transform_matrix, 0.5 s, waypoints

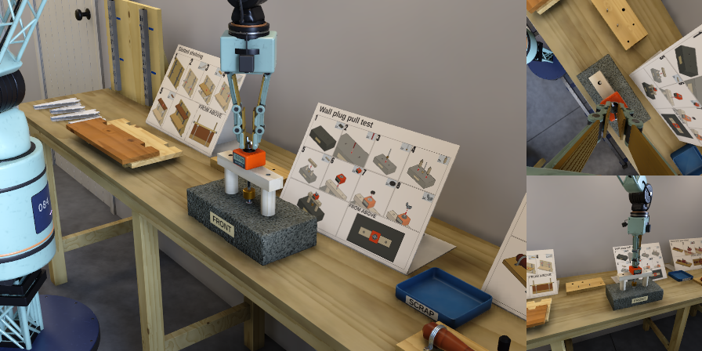R 752 -237 241, 0 0 -100, 100 -1 0, 16. Base. Camera 877 -1684 766, -6 92 -39, 100 7 1
matrix: 0.013 1.000 -0.002 0.752 1.000 -0.013 0.002 -0.237 0.002 -0.002 -1.000 0.241; gripper: 0.016
base: 0.000 0.000 0.000

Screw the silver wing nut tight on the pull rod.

matrix: 0.749 0.663 -0.001 0.752 0.663 -0.749 0.003 -0.237 0.001 -0.002 -1.000 0.241; gripper: 0.001
